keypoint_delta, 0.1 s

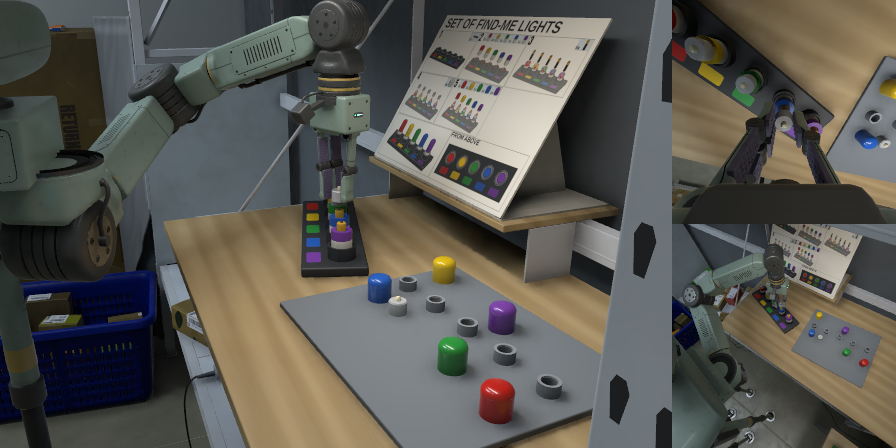R 4 270 945, 0 100 0, 65 0 -76, 22. Base. Camera 376, 0 33 94, 100 1 0

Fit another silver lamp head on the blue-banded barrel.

R500509500505499494495499506
